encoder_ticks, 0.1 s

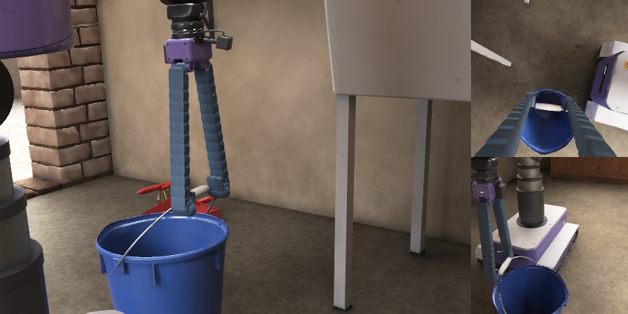R joints -17 86 104 4 -10 95, 552 156 360, 1 -1 -100, -99 -15 -1, 95. Torso joints 187. Camera -323 -697 725, 73 64 -23, 64 -76 -5
1852,3023,3234,2098,1930,3123,95,187

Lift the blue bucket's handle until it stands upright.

1818,2998,3245,2068,1948,3185,95,187
